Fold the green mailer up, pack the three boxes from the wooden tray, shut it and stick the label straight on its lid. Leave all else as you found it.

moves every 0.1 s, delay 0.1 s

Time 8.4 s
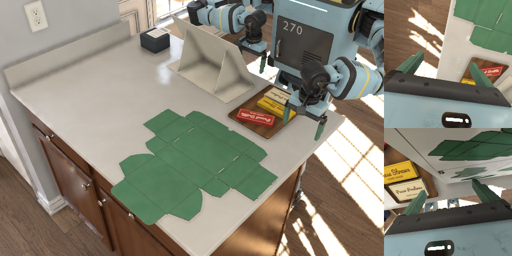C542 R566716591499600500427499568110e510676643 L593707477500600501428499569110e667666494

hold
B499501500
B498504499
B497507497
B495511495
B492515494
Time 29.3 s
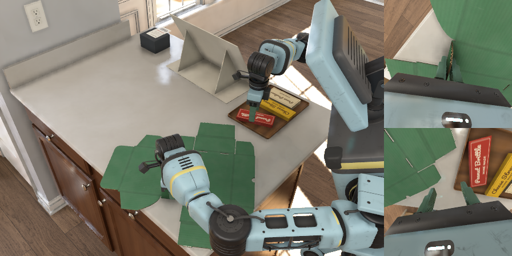C542 R559715509500600500534500594060e612677564 L487739435501600500515500599016e524686367

R500502498500497500480 L500470500
R502508486500478500500 L500464500
R504516473500458500464 L503465502499500500522
R504519466500449500500e481509489 L517478513e500487507
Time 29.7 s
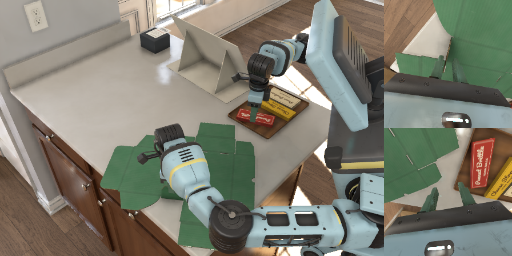C542 R560717506500600500521500598042e610678563 L487728435500600500515499599022e524681367

R505519466499447500473e480509487 L533492525500500500530e500494509
R505519467499447500500e479511486 L541499530e500499513
R505520467500447500500e479512484 L540503529500499500530e500502515
R505519467500447500500e478511482 L530519522e500510512
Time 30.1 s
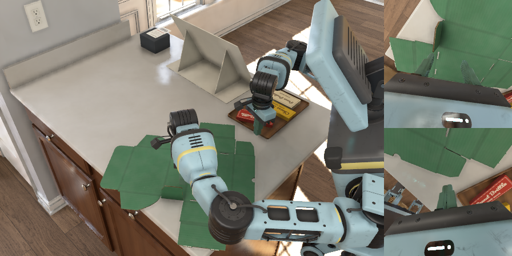C542 R562725492500600500445500584000e601683557 L500722444500600500515500599066e524678371

R505521468500450500500e480512482 L518537513500499499530e500518506
R504528471500460500500 L509549506
R503531477499473501500 L502547502
R503526487499486500500 L500535500
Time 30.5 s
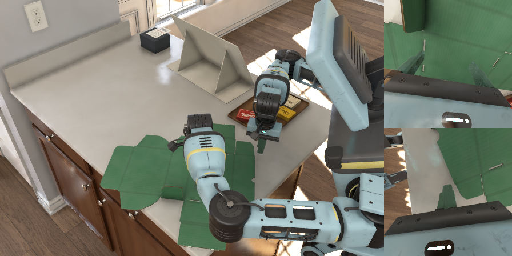C542 R564735478500600501403500526000e592689549 L509735450501600499513500599110e524685375

R502517496 L500518500
R500508500 L500506500
hold
hold
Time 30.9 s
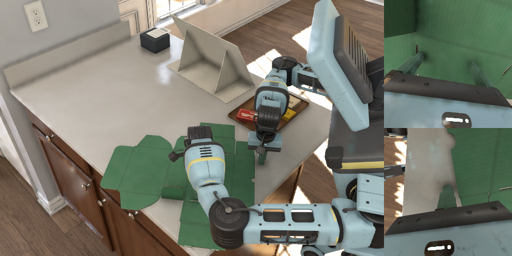C542 R564743474500600500401500513000e591693547 L509744451501600500513500599109e524690375

hold
R500501500
R500502500
R500503500
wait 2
R494502502 L500512500
R489502503 L500517500
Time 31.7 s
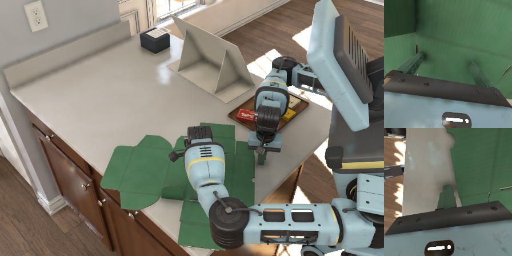C542 R564744474500600500401500514000e591694547 L509744451500600500513500599109e524690375

R488502502 L500518500
R490502502
R492501502
R494499502
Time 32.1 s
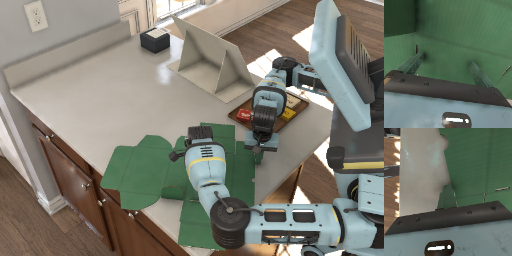C542 R561744475501600500401501514000e591694547 L509744451500600500513500599109e525690375

R494497501
R494495501
R494493501
R494492502
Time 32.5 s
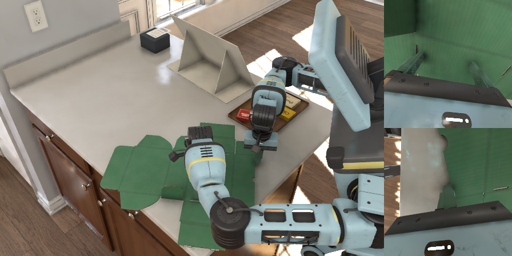C542 R561742475501600500401501514000e590693546 L509744451500600500513500599109e524690375

R493489502
R492486502
R490484502
R488484502
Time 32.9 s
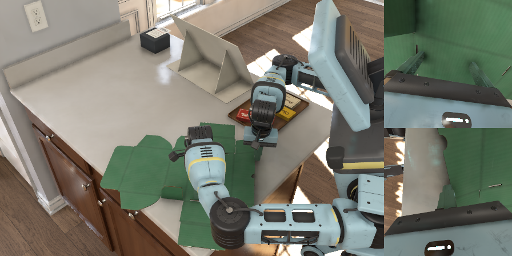C542 R560738475501600500401501513000e590691546 L509744451500600500513500599109e524690375

R485483503
R481483503
R478486504
R475489504
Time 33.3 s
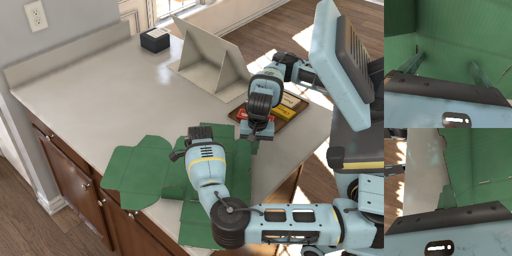C542 R556730476502600500401502513000e589687545 L509744451500600500513500599109e524690375

R470493505
R465498506e493493492
R462504506
R464507506
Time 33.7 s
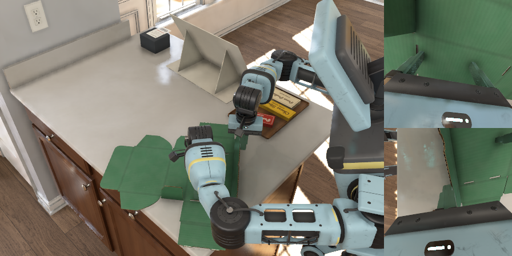C542 R545727477501600500401501513000e586684543 L509744451500600500513500599109e524690375

R468511506
R471515505
R476519505
R481520504
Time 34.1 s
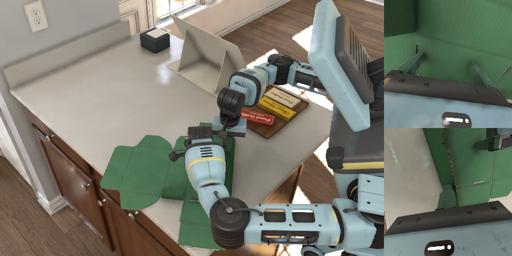C542 R533731479501600500401501514000e583685538 L509744451500600500513500599109e524690375

R486519503501500500500
R488520503
R489521503
R490520503 L501518500
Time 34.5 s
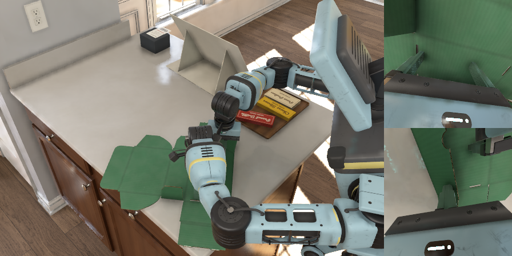C542 R529734479501600500401501513000e581687536 L509744451499600501513500599109e525690375

R491520503
R492520503
R492519503
hold
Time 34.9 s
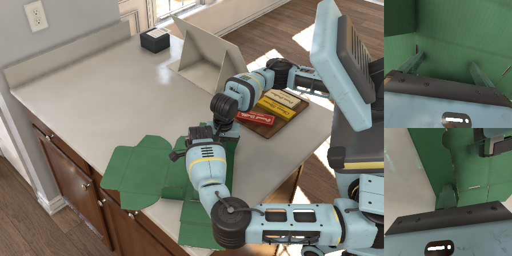C542 R528736479500600500401500513000e581688535 L509744451499600501513500599109e525690375

hold
hold
R496510502
hold
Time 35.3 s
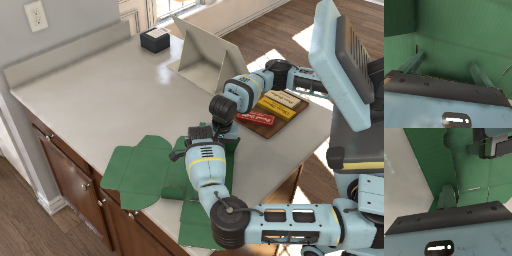C542 R527738479500600500401500513000e581689535 L509744451500600500513500599109e524690375

hold
hold
R499500501 L501514499
R502490500500501500500 L501511499
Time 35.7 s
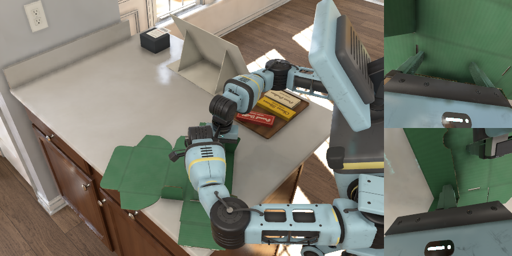C542 R528738479500600500401500513000e581689535 L509744451500600500513500599109e524690375

R511480498e503487506 L501510499
R520472497
R527474496
R529478496
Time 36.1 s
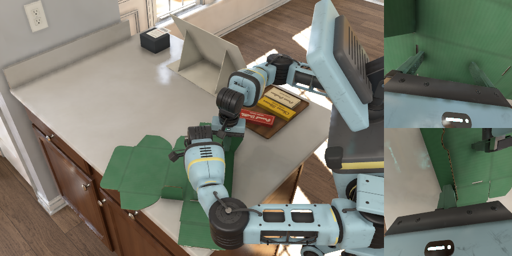C542 R534728478500600500401500514000e582685538 L509744451500600500513500599109e524690375

R525481497
R520483499500504500500
R520490509499522500500
R523498519498541501500e522497525
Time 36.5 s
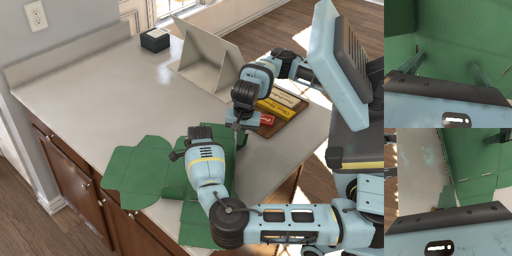C542 R545720478499600500402499521000e585681542 L509744451500600500513500599109e524690375

R524502524498549502500e527499529
R522504522498551502500e526500525
R513514513498548501500e518505517
R504523505498545501500
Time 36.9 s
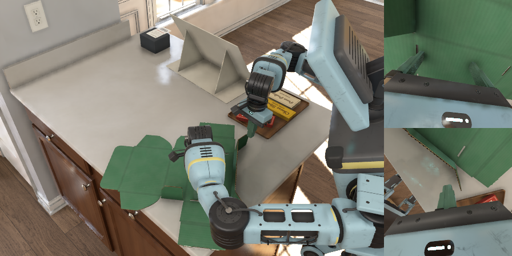C542 R555721487495600499441498581000e596680552 L509744451500600500513500599109e524690375

R500528501498544501500
R499528500498542502500
R500532500499531502500
R499534502499520502500
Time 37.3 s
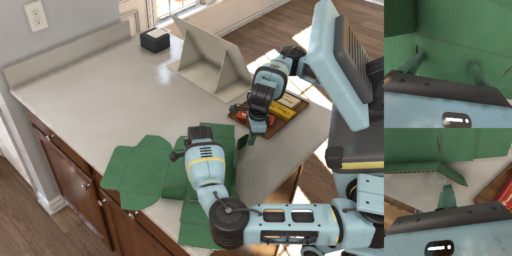C542 R555733488492600500501500600000e598686554 L509744451500600500513500599109e524690375

R492523515500510506500
R484508526501500511515e520498515
R481501521500481509500e517489513
R481500509500463504535e509492507
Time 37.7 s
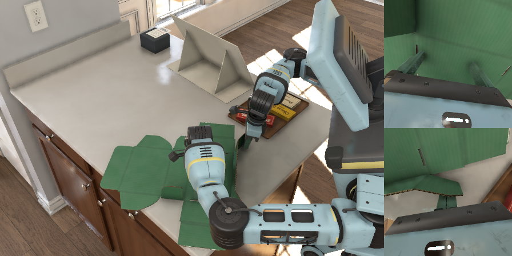C542 R551741495481598501508500600008e603690558 L509744451500600500513500599109e524690375

R482501502500455501500e503497502
R485502499500453500500
R488501498500452500520
R490501497500452500500
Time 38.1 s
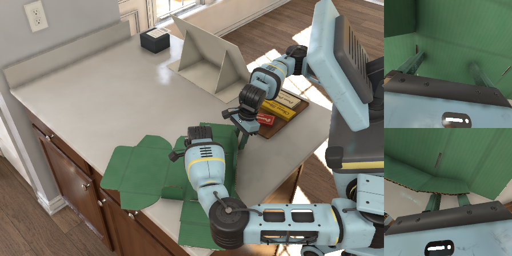C542 R544741495483598488444500583042e605688560 L509744451500600500513500599109e524690375

R491501496500452500519
R491501494500454500500
R489501490500460500493e483499488
R487501482500476500500e480498484
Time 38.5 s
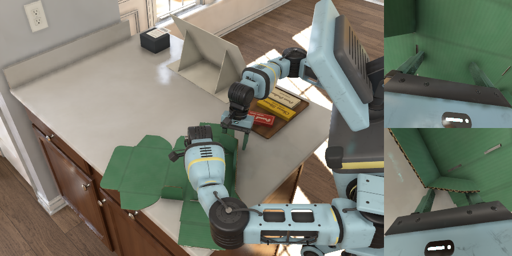C542 R540741493495598480404500528068e601689557 L509744451500600500513500599109e524690375

R486501476500492500486e479500482
R491501472e482501484
R497501473500500500485e486500487
R501500473 L500510500
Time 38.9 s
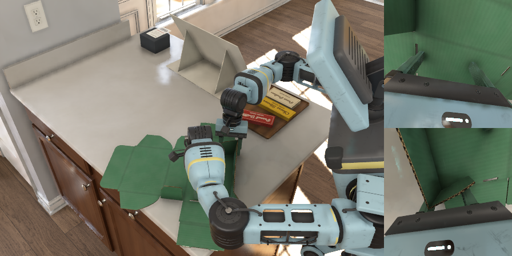C542 R536741483498598480401501514047e593689550 L509744451501600500513499599109e524690375

R502499475500500501482
R504501486 L500510499
R503501495499501500474
R503501499
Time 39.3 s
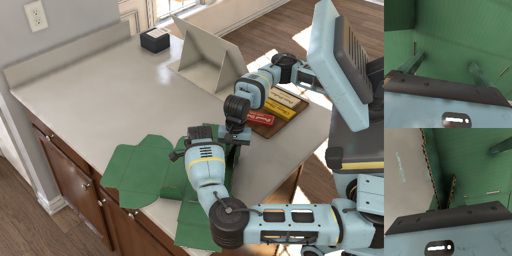C542 R538741475498598480401500514018e589689546 L509744451500600500513500599109e524690375

R499501501500500501500
hold
R498501501500499500530
R495500502
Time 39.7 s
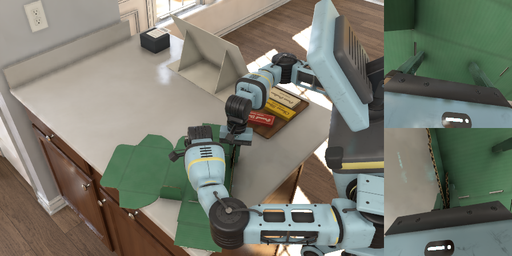C542 R539741475497598480401500515009e589689546 L509744451500600500513500599109e524690375

R493500504500500500540
R492499515500500500530
R493499528500500500514
R498499536500500500500
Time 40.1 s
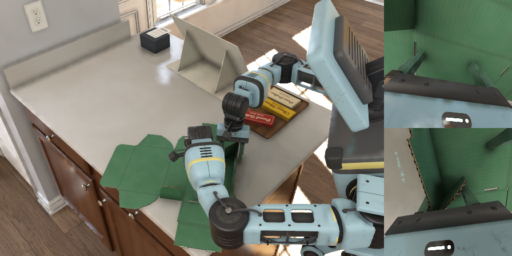C542 R537740479497598480401500514058e590689547 L509744451500600500513500599109e524690375

R501498539500501500481
R496497539501509499500
R486497537502519497476e509492508
R478497532503530496500
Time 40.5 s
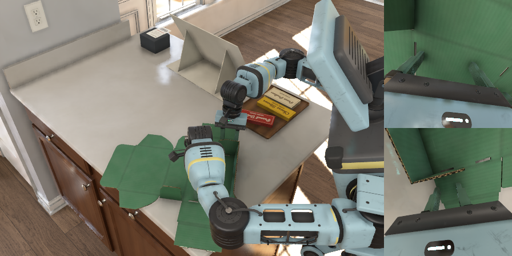C542 R535739496496598481403501524031e598689554 L509744451500600500513500599109e524690375

R473498525504539495476
R470499520505542495500
R468500518505543495500e482493484
R466501516504543495500e479493480
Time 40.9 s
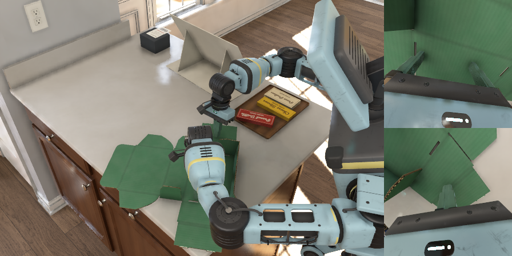C542 R524738506495599489432505573000e595686552 L509744451500600500513500599109e524690375

R465501514504542495500e477495475
R465503512505542495500e474497469
R465504510505540496500e473498464
R466508508503529497500
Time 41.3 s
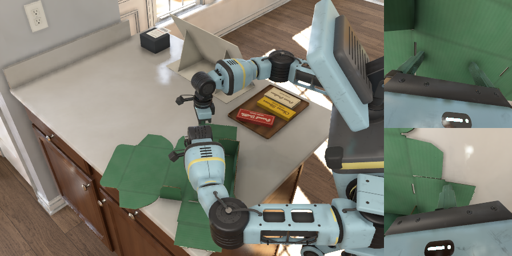C542 R509738512498600497490503599000e584684541 L509744451500600500513500599109e524690375

R469512508502517498500
R479515505501508499500
R491515502
R498511501
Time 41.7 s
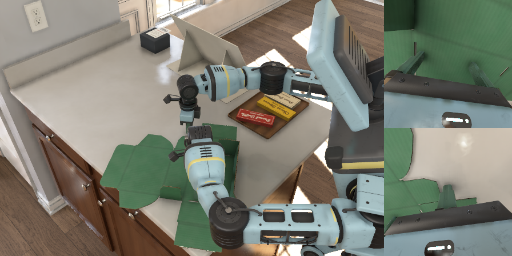C542 R498742514501600499514501599000e575686524 L509744451500600500513500599109e524690375

hold
hold
R499505491501501500500
R500502482501503500500
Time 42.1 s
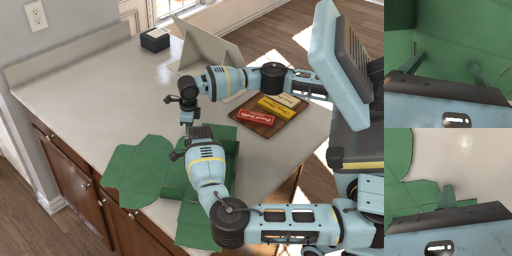C542 R498742514500600500515500599000e575686524 L509744451500600500513500599109e524690375

R500499482
R499495492499500499500
R499491493
R499488492
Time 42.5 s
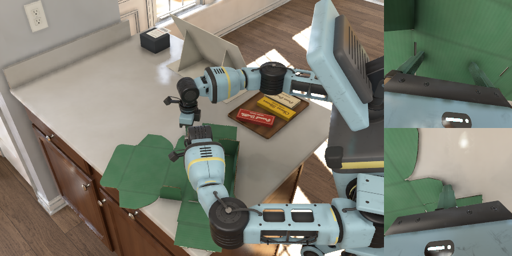C542 R498741511500600501518499598000e574686524 L509744451500600500513500599109e524690375

R498486490
R498484489
R497484486
R497485483
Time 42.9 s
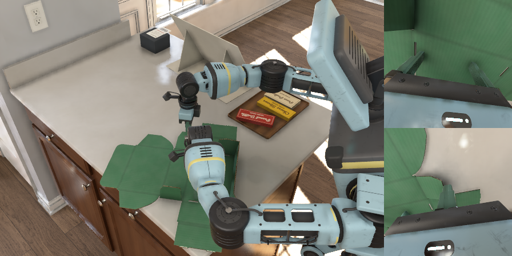C542 R498734509500600501518499598000e574683523 L509744451500600500513500599109e524690375

R496486479
R495489476498499501500
R494496471496499503500e498495495
R494502470494499505500
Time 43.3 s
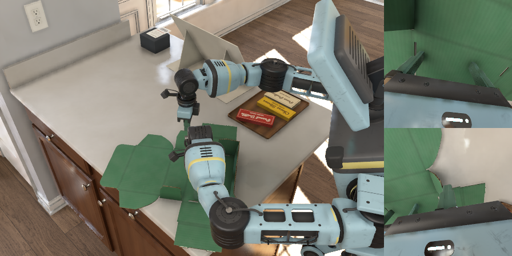C542 R497728501499600500518500598000e572679519 L509744451500600500513500599109e524690375

R494505471493499506500
R494509473493499506500
R495515475493499506500
R495520478492499507500
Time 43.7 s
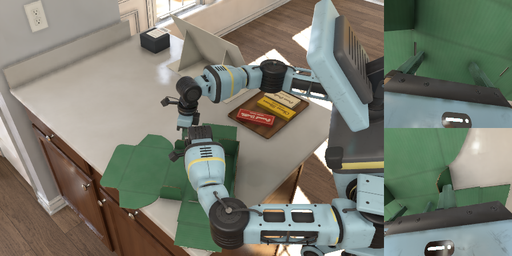C542 R495730488491599490516511598000e572680519 L509744451500600500513500599109e524690375

R496524483493499505500
R498524489495500502500
R498519494
R499510499 L500507499500500500481
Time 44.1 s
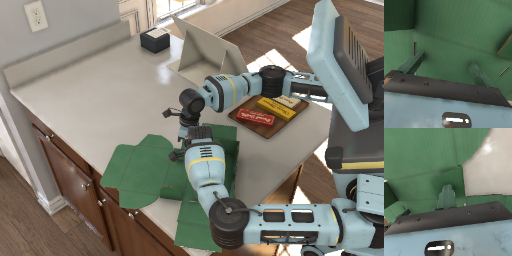C542 R494740482485597482515521597000e573688521 L509744451500600500513500599109e524690375

R500494504503500499500 L500491499500502500500e499491499
R500480510507500498500 L501472498499504500460
R502467519509501498500 L507457491500503501475
R504466523509501498500e501473501 L516459482501501501467
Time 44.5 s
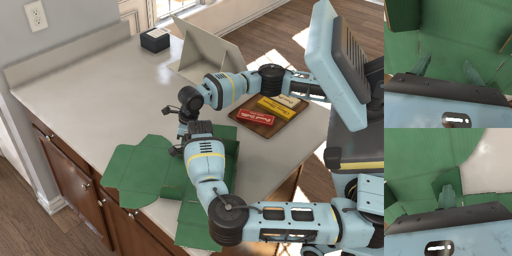C542 R494734485487598488515514598000e573686521 L509736450500600500517500599071e524686374

R502468519509501498500 L520464477501500502500
R501470509509501497520 L523469476500499502469
R513482490 L529481474500499502500
R527493473502500500540 L535491473500500502469
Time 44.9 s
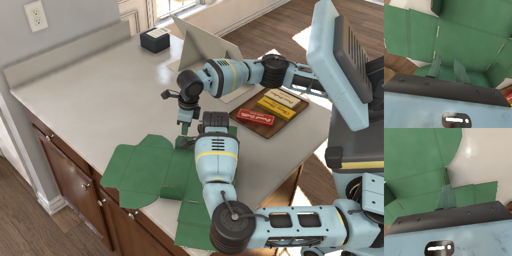C542 R495721490490599501517501599006e573675519 L519721440496600501516500599024e524679364

R534500467 L539498472500500502500e505495473
R533505466500500500532 L540500473
R526520471e501506504 L539504473500500501500
R517536478499500499500 L536511475500500501500
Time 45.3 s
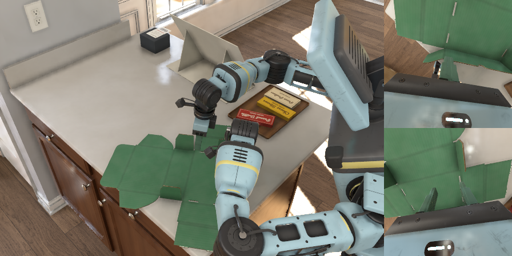C542 R509722477489599502517500599060e575674524 L536720427493600502516500599000e526677352

R510545486 L527525482
R506546491 L517539490
R502534496 L508547496
R500520499 L502545498500500500500
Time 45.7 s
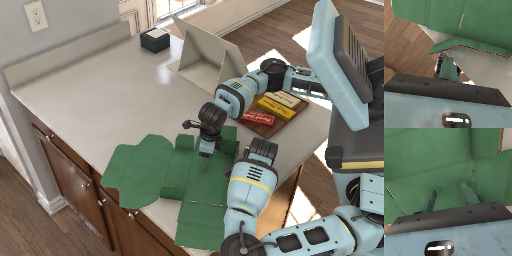C542 R513740471490599502517500599060e575683524 L546732421492600502517500599000e528683346

R500509500 L501528499
L500510500
hold
hold
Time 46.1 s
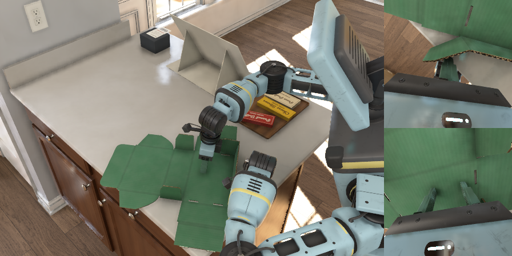C542 R513742471489599502517500598060e575685524 L546742420492600502516500599000e529690345

R501508500 L487500488501500506500
R501509500 L476499478502504512515e510490471
Re500501500 L475499485502520509500e510487471
L479500498501537503535e510492479
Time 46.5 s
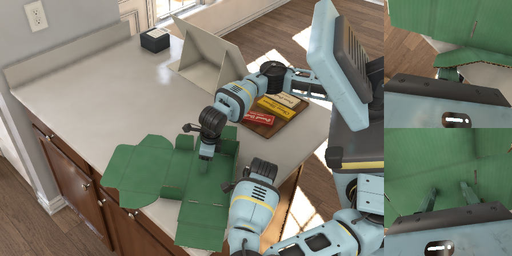C542 R513742471489599502517500598060e574685524 L540742415482598505523500597006e531688339

L482500504500544501500e508490484
L487501505499546500500e505491489
L490500505499547500520e504495493
L491500506500547500500e503498495
